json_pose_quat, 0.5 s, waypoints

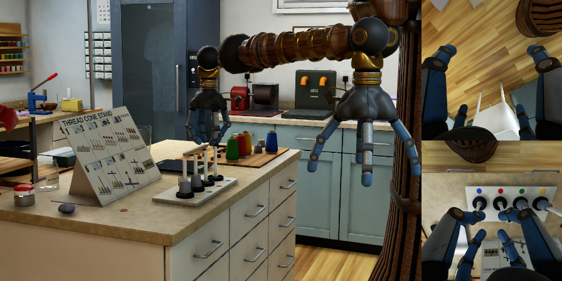R 626 63 1029, 1 1 -100, 84 54 1, 47, tips 0 -33 179, 33 0 179, 0 33 178, -33 0 178. L 150 747 1098, 0 0 -100, 0 -100 0, 195, tips 0 110 179, 110 0 179, 0 -110 179, -110 0 179. Base. Camera 248 2052 1376, 18 -97 -17, -98 -18 0
{"right": {"position": [0.626, 0.063, 1.029], "rotation": [0.001, 0.479, 0.878, 0.006], "gripper": 0.047, "thumb": [0.000, -0.033, 0.179], "index": [0.033, 0.000, 0.179], "middle": [0.000, 0.033, 0.178], "ring": [-0.033, 0.000, 0.178]}, "left": {"position": [0.150, 0.747, 1.098], "rotation": [0.001, 1.000, 0.000, -0.001], "gripper": 0.195, "thumb": [0.000, 0.110, 0.179], "index": [0.110, 0.000, 0.179], "middle": [0.000, -0.110, 0.179], "ring": [-0.110, 0.000, 0.179]}, "base": [0.000, 0.000, 0.000]}

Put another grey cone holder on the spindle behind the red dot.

{"right": {"position": [0.599, -0.115, 1.029], "rotation": [-0.002, 0.480, 0.877, 0.001], "thumb": [0.000, -0.033, 0.178], "index": [0.034, 0.000, 0.179], "middle": [0.000, 0.034, 0.178], "ring": [-0.034, 0.000, 0.178]}, "left": {"rotation": [0.000, 1.000, 0.000, -0.001]}}
